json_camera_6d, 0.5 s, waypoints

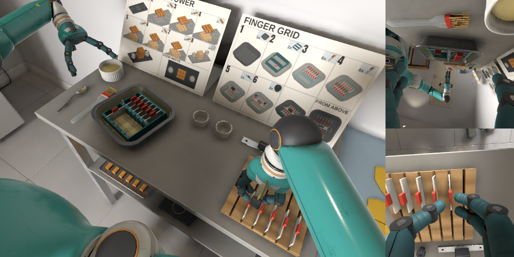R 147 158 534, -5 62 78, -85 -43 29, 13, tips 0 -15 146, 12 15 147, -12 15 147. L -335 -224 767, 60 80 1, 68 -52 52, 126, tips 0 75 146, 12 -73 146, -12 -73 146. Camera 594, 4 -62 -78
{"right": {"position": [0.147, 0.158, 0.534], "rotation": [-0.521, 0.655, -0.547, -0.852, -0.435, 0.292], "gripper": 0.013, "thumb": [0.000, -0.015, 0.146], "index": [0.012, 0.015, 0.147], "middle": [-0.012, 0.015, 0.147]}, "left": {"position": [-0.335, -0.224, 0.767], "rotation": [-0.421, 0.304, 0.854, 0.678, -0.520, 0.520], "gripper": 0.126, "thumb": [0.000, 0.075, 0.146], "index": [0.012, -0.073, 0.146], "middle": [-0.012, -0.073, 0.146]}}

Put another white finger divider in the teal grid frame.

{"right": {"position": [0.144, 0.170, 0.553], "rotation": [-0.515, 0.659, -0.549, -0.856, -0.429, 0.289], "gripper": 0.013, "thumb": [0.000, -0.016, 0.145], "index": [0.012, 0.015, 0.147], "middle": [-0.012, 0.015, 0.147]}, "left": {"position": [-0.335, -0.224, 0.767], "rotation": [-0.421, 0.304, 0.854, 0.678, -0.520, 0.520], "gripper": 0.126, "thumb": [0.000, 0.075, 0.146], "index": [0.012, -0.073, 0.146], "middle": [-0.012, -0.073, 0.146]}}
